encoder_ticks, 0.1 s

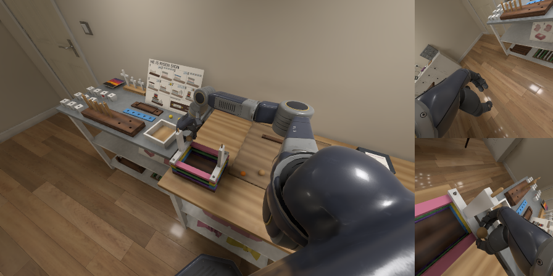R joints 51 81 -91 71 95 -62 -37, 570 -263 120, -6 -16 -99, 60 78 -16, 30, tips 15 24 124, 24 69 126, 6 69 125, -10 40 65, -21 39 59. L joints 87 56 -49 118 58 -102 12, 385 410 251, 0 0 -100, -99 -17 0, 32, tips 15 -23 124, 23 -70 125, 7 -70 125, -10 -40 66, -22 -39 59. Torso joints 608. Base. Head -34 46. Camera 99 -45 651, 57 -39 -72, -56 -83 0
2627,2965,1016,2858,3132,1344,1628,30,15,24,124,24,69,126,6,69,125,-10,40,65,-21,39,59,3038,2687,1491,3388,2708,888,2189,32,15,-23,124,23,-70,125,7,-70,125,-10,-40,66,-22,-39,59,608,0,0,2048,1657,2572

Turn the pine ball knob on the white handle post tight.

2558,2957,1055,2702,3252,1203,1362,30,14,25,124,24,69,125,6,69,126,-10,40,66,-21,39,59,3039,2687,1492,3389,2709,888,2189,32,15,-23,124,23,-70,125,6,-71,125,-10,-40,66,-21,-39,58,608,0,0,2048,1657,2572
